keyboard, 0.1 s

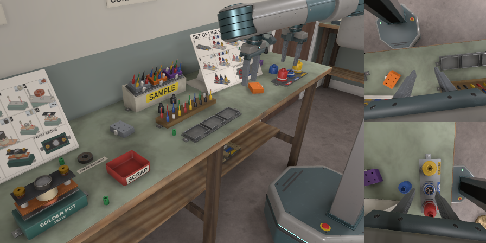R 585 560 1568, 0 100 0, 58 0 -81, 67. L 293 522 1214, 0 100 0, -67 0 -74, 62. Base. Camera 651, 0 52 86, 100 0 0

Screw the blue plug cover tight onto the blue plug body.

R> a6 f1 w7 e5
